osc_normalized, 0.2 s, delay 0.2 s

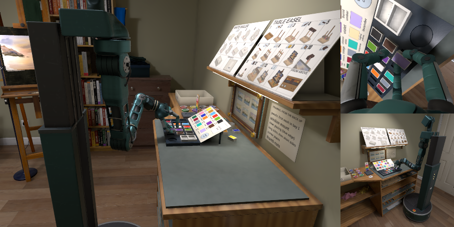R 353 261 889, 50 4 -87, -87 3 -50, 34, tips 0 -30 152, 20 12 153, -20 11 153. Base. Camera 186 -849 1361, 13 94 -32, 99 -13 3

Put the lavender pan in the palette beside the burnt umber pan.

[0.000, 0.001, -0.031, 0.000, 0.000, 0.000, 0.74, 0.000, 0.000, 0.000, 0.000, 0.000, 0.000, 0.000, 0.000, 0.000, 0.000, 0.000, 0.000]
